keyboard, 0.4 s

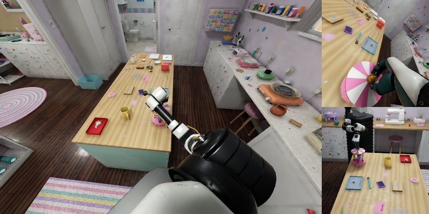R -1 603 594, -1 100 -1, 22 1 98, 19, tips 15 29 124, 24 64 125, 6 62 124, -9 41 58, -21 40 53. Base. Head -44 47. Camera 803, 0 73 69, 100 0 0

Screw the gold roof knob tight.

> e47 x15 ring 0 1 -1 little 0 1 -1
